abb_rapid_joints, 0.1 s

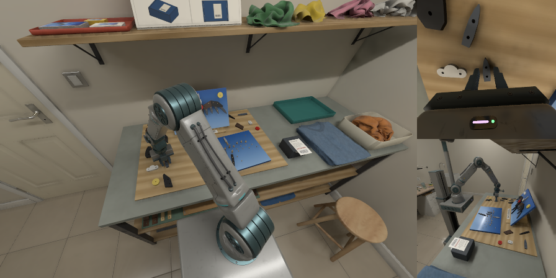R joints -27 42 4 104 -4 35 21, 501 257 853, -1 0 -100, 22 -98 0, 32. Torso joints 532. Base. Head -14 47. Camera 1 130 1543, 66 -17 -73, -25 -97 0
MoveAbsJ [-27.4,41.6,3.7,103.6,-4.0,35.3,20.7], vmax, fine, tool0;
g_MoveTo 32.0;
Set_torso [532.2];
Set_base [0.0,0.0,0.0];
Set_head [-14.5,47.1];

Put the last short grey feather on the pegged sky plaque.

MoveAbsJ [-27.3,41.5,3.7,103.7,-4.0,35.3,20.7], vmax, fine, tool0;
g_MoveTo 0.0;
Set_head [-14.4,47.1];
